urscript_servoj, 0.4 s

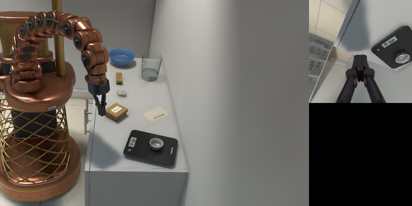R joints -5 12 -14 10 20 29 8, 631 294 178, 25 9 -96, -32 95 0, 0. Torso joints 425. Camera 1556 99 903, -75 34 -57, 32 94 13
servoj([-0.0936, 0.2118, -0.2363, 0.1662, 0.3493, 0.4994, 0.1371])
rq_move(255)
set_torso([0.425])

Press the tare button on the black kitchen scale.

servoj([-0.1022, 0.2754, -0.2781, 0.1282, 0.3051, 0.4586, 0.1888])
